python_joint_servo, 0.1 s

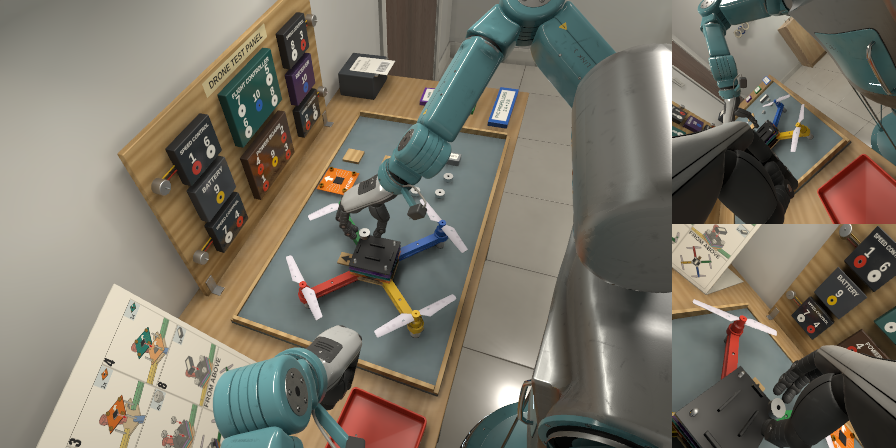R joints 140 33 -129 124 62 -50 87, 519 -112 102, -1 -1 -100, 96 27 -1, 30, tips 15 24 124, 24 69 126, 7 70 126. L joints 134 71 -105 128 124 -62 -33, 396 194 182, 0 0 -100, -8 100 0, 0, tips 21 -44 80, 17 -47 124, 6 -43 74. Torso joints 170. Base. Camera 234 378 778, 38 -54 -75, -88 -47 -11
right.servo_j([2.435, 0.572, -2.255, 2.166, 1.089, -0.867, 1.520])
right.gripper.move(0.030)
right.move_thumb(0.015, 0.024, 0.124)
right.move_index(0.024, 0.069, 0.126)
right.move_middle(0.007, 0.070, 0.126)
left.servo_j([2.338, 1.236, -1.831, 2.238, 2.161, -1.078, -0.570])
left.gripper.move(0.000)
left.move_thumb(0.021, -0.044, 0.080)
left.move_index(0.017, -0.047, 0.124)
left.move_middle(0.006, -0.043, 0.074)
torso.move(0.170)
base.move(0.000, 0.000, 0.000)

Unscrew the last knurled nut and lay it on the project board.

right.servo_j([2.378, 0.428, -2.154, 2.125, 1.184, -1.233, 1.985])
right.move_thumb(0.015, 0.025, 0.125)
right.move_index(0.023, 0.069, 0.126)
left.move_thumb(0.022, -0.044, 0.080)
left.move_index(0.017, -0.048, 0.125)
